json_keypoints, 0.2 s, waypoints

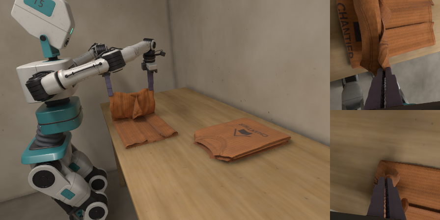R 547 49 991, -3 25 -97, 8 -96 -25, 4. L 310 41 993, 3 -34 -94, 7 -94 35, 4. Base. Camera 330 -1225 1284, 21 92 -32, 96 -25 -10
{"right": {"points": [549.6, 18.9, 1107.3, 545.5, 60.7, 994.3, 547.5, 37.5, 988.2]}, "left": {"points": [307.2, 82.5, 1105.7, 311.2, 29.9, 997.3, 309.4, 52.5, 988.9]}, "base": [0.0, 0.0, 0.000]}

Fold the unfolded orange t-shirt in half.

{"right": {"points": [549.3, 29.1, 1107.2, 544.5, 69.6, 993.8, 546.6, 48.9, 988.4]}, "left": {"points": [305.8, 87.2, 1105.7, 310.5, 36.7, 996.5, 308.7, 55.4, 989.6]}, "base": [0.0, 0.0, -0.013]}
